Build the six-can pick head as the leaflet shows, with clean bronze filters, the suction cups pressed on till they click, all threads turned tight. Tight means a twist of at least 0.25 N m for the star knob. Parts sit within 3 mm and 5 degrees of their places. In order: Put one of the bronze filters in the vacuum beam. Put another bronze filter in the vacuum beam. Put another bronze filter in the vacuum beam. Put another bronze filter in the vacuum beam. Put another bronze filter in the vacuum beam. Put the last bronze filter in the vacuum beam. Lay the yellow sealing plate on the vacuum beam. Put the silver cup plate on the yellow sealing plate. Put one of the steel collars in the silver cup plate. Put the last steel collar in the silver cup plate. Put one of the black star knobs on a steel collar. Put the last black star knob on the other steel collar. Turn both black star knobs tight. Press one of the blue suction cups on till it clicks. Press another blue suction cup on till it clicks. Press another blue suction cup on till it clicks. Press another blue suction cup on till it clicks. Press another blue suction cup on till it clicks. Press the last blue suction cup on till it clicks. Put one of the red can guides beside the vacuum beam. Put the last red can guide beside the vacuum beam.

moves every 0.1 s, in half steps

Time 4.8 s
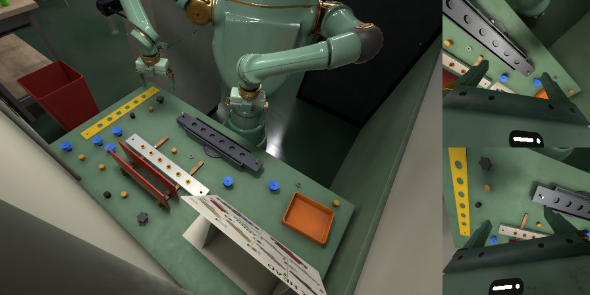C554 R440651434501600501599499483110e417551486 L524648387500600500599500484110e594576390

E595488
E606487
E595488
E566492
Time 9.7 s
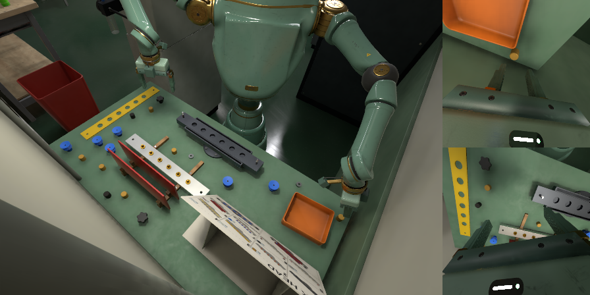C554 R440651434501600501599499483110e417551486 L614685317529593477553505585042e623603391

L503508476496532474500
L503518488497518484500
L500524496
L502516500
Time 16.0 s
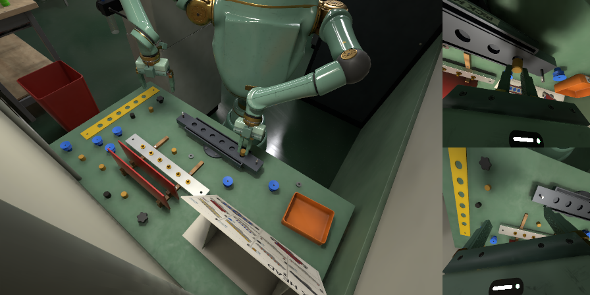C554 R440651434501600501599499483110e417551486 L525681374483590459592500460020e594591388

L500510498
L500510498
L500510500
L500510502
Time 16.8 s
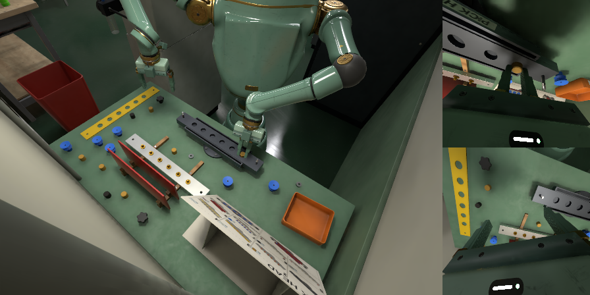C554 R440651434501600501599499483110e417551486 L525686374482590459592500460020e593595388

L500498502
hold
L500500500
hold
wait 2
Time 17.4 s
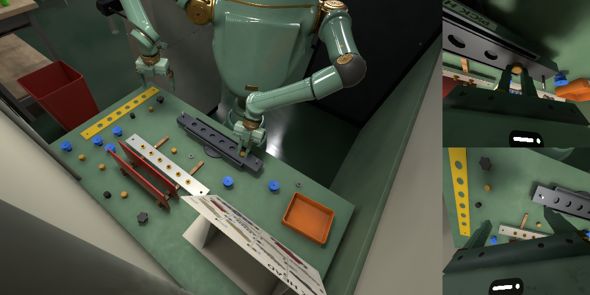C554 R440651434501600501599499483110e417551486 L525686374482590459592500460020e593595388

R500500500500500500460 L502500500500500500522
R500500500500500500460
R500498500500500500460
R500498502500500500465 L500498502
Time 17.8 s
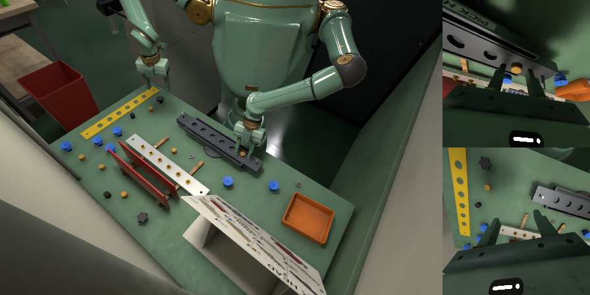C554 R440651433501600501599499483069e417551486 L525686374483590459592500460042e593595388

hold
hold
R496506504 L500494500
R487520511502500500500 L502482500
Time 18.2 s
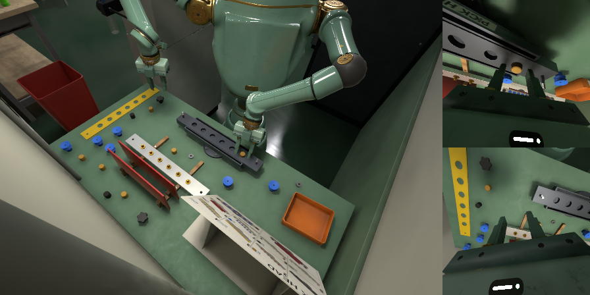C554 R439651434501600501599499483042e417551486 L525685374482590459592500460042e593594388

R471540522504500500500 L512472501502494502500
R456560535506498500500 L530472506508484504500
R446574541508498500500 L557476509512474507500
R445578543510500499500 L581476511517464511500
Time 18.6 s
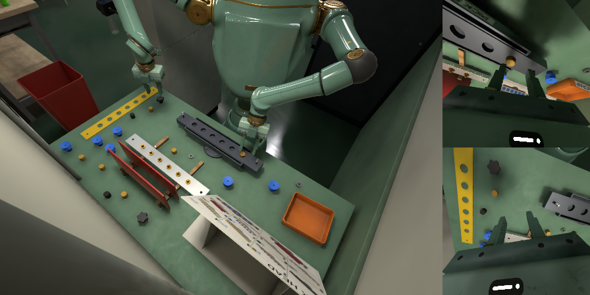C554 R431663440502600505599499484042e413559488 L531680375484591462595504469042e600591388

R443582546510500501500 L597474514519454513500
R443584546510498501500 L605474516521450513500
R447580543508498502500 L607476516521448511500
R456568535506498502500 L607478516521446511500
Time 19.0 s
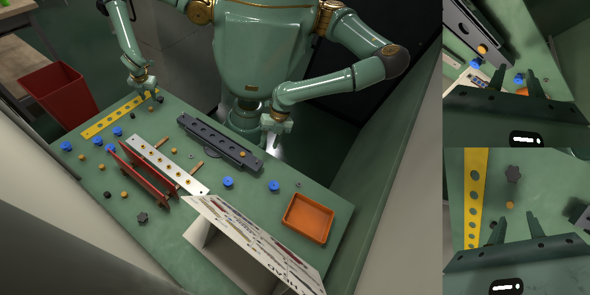C554 R420681449502599512599499485042e408570489 L552674378487594470599515505042e623588391

R469554524504500502500 L609478517521446509500
R485540511 L609478515520446507500
R494526504 L609480515520446505500
L609478515518446505500
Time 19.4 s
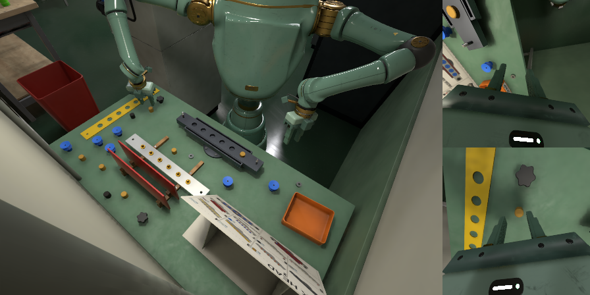C554 R415690452502599514599500485042e406579490 L574670381491597479588517544042e645587401

R500502500500500500500 L609478517518446503500
L609478517518444501500
L611478517518444501500
L609478515516444499500
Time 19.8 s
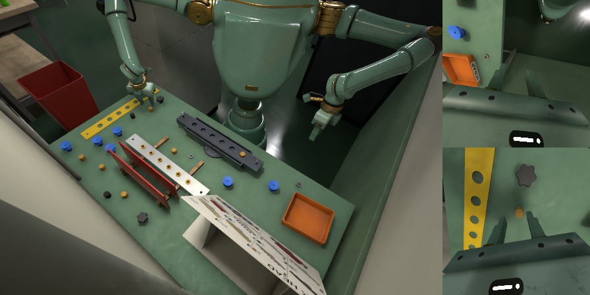C554 R415690452502599514599500485042e406579490 L597665385495599489564512576042e663588418

L607478516516446497500
L601480516516448495500
L585482513512456495500
L563486510510468495500
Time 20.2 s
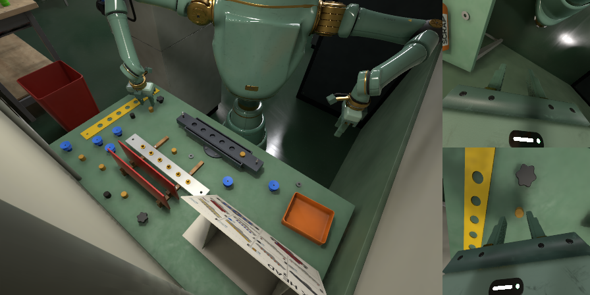C554 R415690452502599514599500485042e406579490 L617661388499600497533503594042e673590433

L540492506506480498500
hold
hold
L502500500
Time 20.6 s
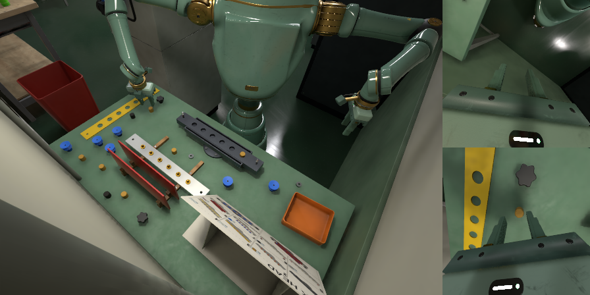C554 R415690452502599514599500485042e406579490 L622660388499600500524500597042e674591437

hold
hold
R504508500
R508518500
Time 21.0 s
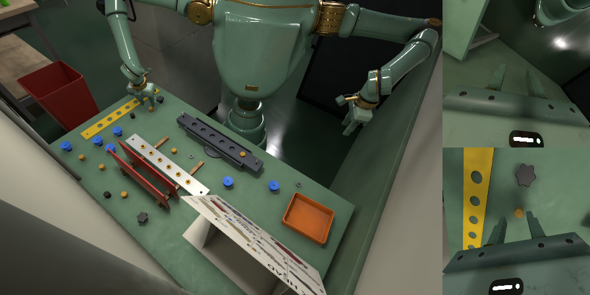C554 R416691452502599514599500485042e406580490 L623660388500600500524500597042e674591437

R508528502
R506532502
R504528500
R502518500
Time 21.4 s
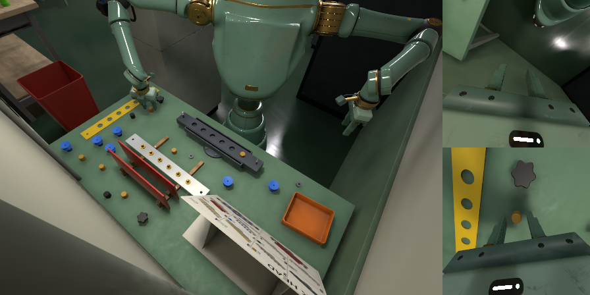C554 R417697452502599514599500485042e405588491 L622660388500600500524500597042e674591437

R502508500
hold
hold
hold
R500500500500500500460
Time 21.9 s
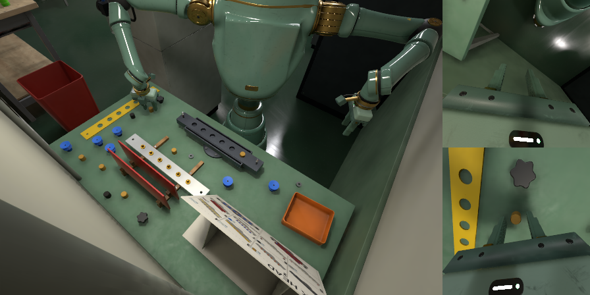C554 R417698452502599514599500485041e405589492 L622660388500600500524500597042e674591437

R500500500500500500460
R500500500500500500472
hold
R500490502
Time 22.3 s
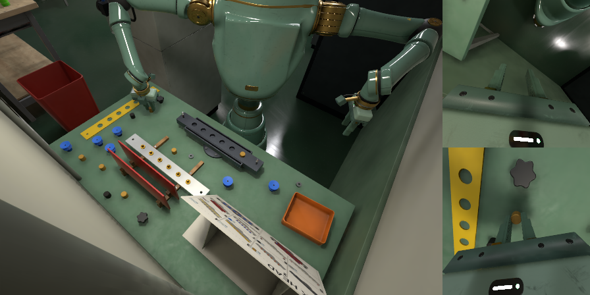C554 R417698452502599514599500485020e405590492 L622660388500600500524500597042e674591437

R500472502
R500446500
R502420500
R506404498
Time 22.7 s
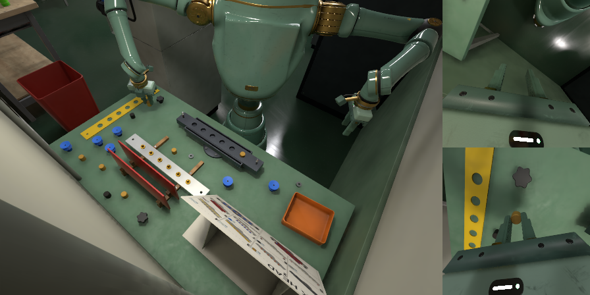C554 R417685452502599513599500485020e406576489 L622660388500600500524500597042e674591437

R514398493500502500500
R521410487 L500498502
R531434482500504498500
R535460478502506498500
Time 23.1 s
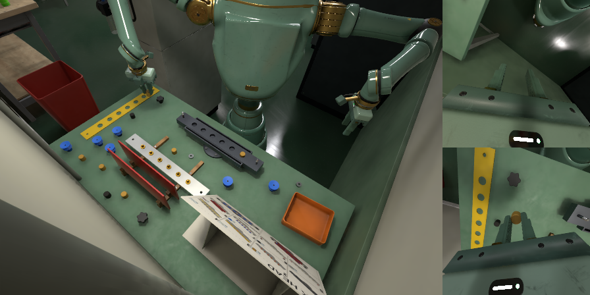C554 R422669449502599513598500483020e412559488 L622660388500600500524500597042e674591437

R537482476
R544496471500506500500
R556500461498508500500
R559500456498508498500e492522462 L500500500
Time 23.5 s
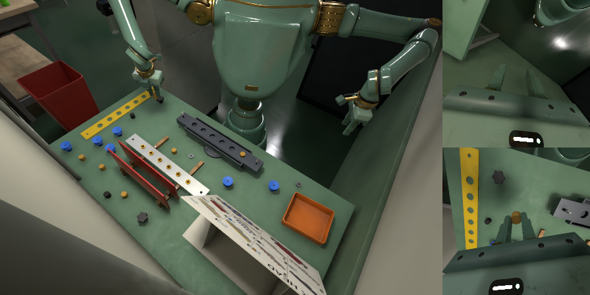C554 R432668442502599514598501478020e412559482 L622659388500600500524500597042e674591437

R552500461500506498500
R544500465498506498500
R546500465498506500500
R554498463498508500500
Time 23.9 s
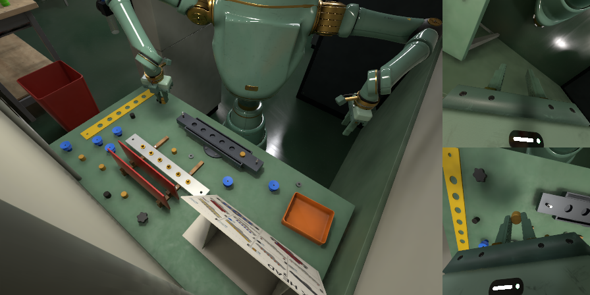C554 R442668435503599514596501473020e413562472 L622660388500600500524500597042e674591437

R562498460500508500500
R560500464500506498500
R550500473498506498500
R549498475498506498500
